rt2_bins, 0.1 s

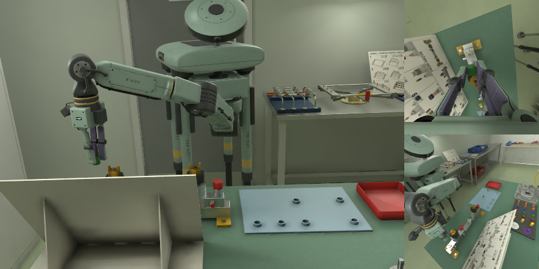R 553 -498 1057, -1 0 -100, -81 59 1, 20. Base. Camera 1548 -450 1425, -92 24 -32, 27 96 -5

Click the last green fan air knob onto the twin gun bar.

0 127 126 113 127 127 129 222 128 128 128
